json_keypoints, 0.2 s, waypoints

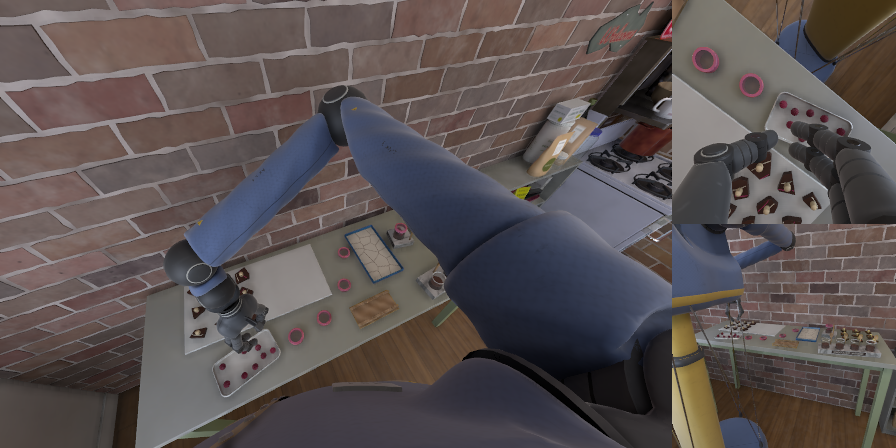R 388 183 146, -6 -5 -100, -74 68 1, 14, tips 0 -19 177, 15 18 178, -15 17 178. Base. Camera 133 -15 886, 64 -13 -76, -19 -98 0
{"arm": {"points": [394.9, 188.6, 265.4, 400.6, 171.5, 145.6, 375.4, 194.5, 146.0], "thumb": [0.0, -19.2, 176.6], "index": [15.2, 17.7, 178.0], "middle": [-15.2, 17.2, 178.0]}, "base": [0.0, 0.0, 0.000]}

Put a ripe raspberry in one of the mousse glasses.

{"arm": {"points": [389.5, 221.6, 219.4, 393.3, 205.3, 99.3, 369.4, 230.3, 100.1], "thumb": [0.0, -19.3, 176.4], "index": [15.2, 17.8, 177.9], "middle": [-15.2, 17.5, 178.4]}}
